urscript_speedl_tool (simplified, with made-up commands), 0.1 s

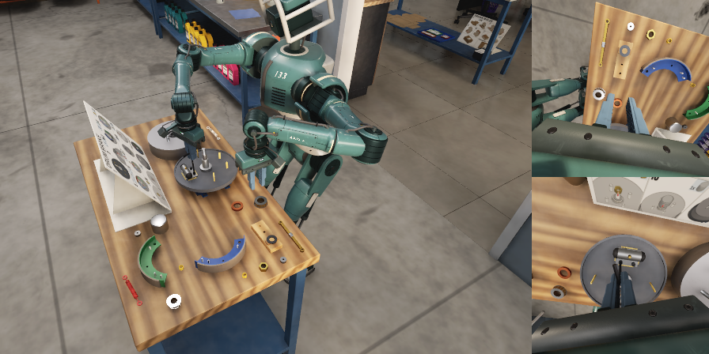R -253 802 1011, 1 100 0, -78 0 62, 4. L -22 740 803, 0 100 1, -86 1 -50, 22. Base. Camera 947, 0 67 75, 100 -1 0

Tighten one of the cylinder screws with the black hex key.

right: speedl(in_tool([0.001, -0.001, 0.005, 0.00, 0.00, 0.00]), a=5)
right: rq_move(254)
left: speedl(in_tool([0.000, 0.000, 0.000, 0.00, 0.00, 0.00]), a=5)
left: rq_move(203)
set_base([0.000, 0.000, 0.00])
